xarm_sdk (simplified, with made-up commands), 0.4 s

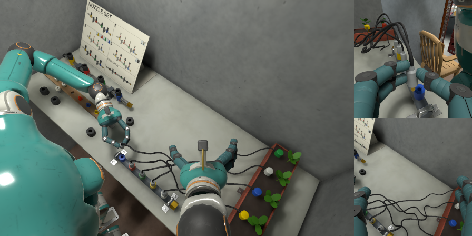R 432 -145 390, 57 59 -58, 80 -56 22, 126, tips 0 -75 146, 12 74 147, -12 74 147. L 290 107 122, -7 -96 -25, -100 9 -5, 9, tips 0 12 143, 12 -12 145, -12 -15 146. Base. Camera 237 -269 850, 35 42 -84, 84 -55 7
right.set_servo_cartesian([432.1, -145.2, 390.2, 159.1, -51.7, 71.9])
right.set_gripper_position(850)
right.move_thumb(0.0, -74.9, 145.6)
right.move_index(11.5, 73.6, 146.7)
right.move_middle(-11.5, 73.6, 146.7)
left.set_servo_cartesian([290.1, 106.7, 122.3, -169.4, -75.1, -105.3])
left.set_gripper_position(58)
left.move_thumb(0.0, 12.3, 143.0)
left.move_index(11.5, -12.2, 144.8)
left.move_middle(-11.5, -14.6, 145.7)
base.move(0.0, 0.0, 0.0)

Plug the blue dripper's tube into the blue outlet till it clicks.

right.set_servo_cartesian([432.1, -145.2, 390.5, 159.0, -51.7, 71.9])
left.set_servo_cartesian([274.5, 91.7, 112.8, -131.6, -82.9, -144.7])
left.set_gripper_position(0)
left.move_thumb(0.0, -12.7, 129.6)
left.move_index(11.5, 6.7, 135.7)
left.move_middle(-11.5, 8.0, 135.7)
